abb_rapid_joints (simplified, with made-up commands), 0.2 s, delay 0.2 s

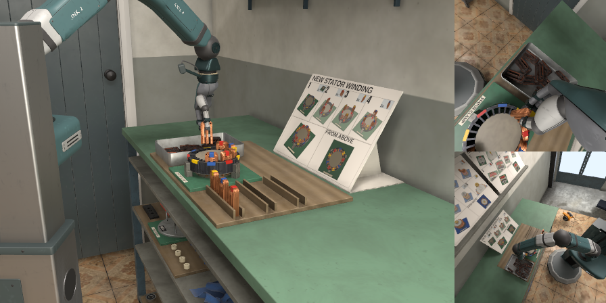R joints 42 44 85 51 -60, 442 -370 137, -57 -19 -80, 76 25 -60, 7, tips 15 35 124, 24 56 125, 6 58 125. Torso joints 716. Base. Camera -871 -470 462, 96 3 -29, 3 -100 -1
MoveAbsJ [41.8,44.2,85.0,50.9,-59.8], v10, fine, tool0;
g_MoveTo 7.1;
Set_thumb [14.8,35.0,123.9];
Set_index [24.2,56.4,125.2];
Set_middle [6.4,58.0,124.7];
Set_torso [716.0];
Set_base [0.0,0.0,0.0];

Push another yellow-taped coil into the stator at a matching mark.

MoveAbsJ [41.9,46.6,84.4,49.1,-59.0], v50, fine, tool0;
g_MoveTo 0.0;
Set_thumb [16.8,44.0,120.9];
Set_index [22.6,51.4,123.3];
Set_middle [6.4,55.0,123.7];
